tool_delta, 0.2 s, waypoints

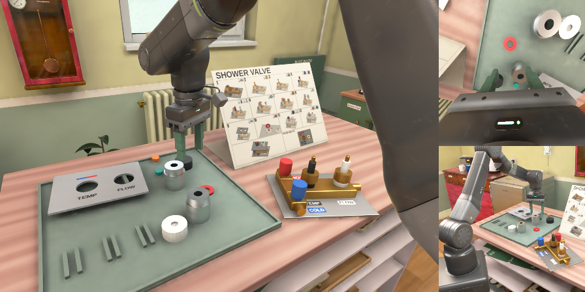R -63 303 578, 1 100 0, -53 0 -85, 59. Base. Camera 418, 1 45 89, 100 -3 0

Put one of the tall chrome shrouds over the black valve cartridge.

R470517510500499495500 B500500500
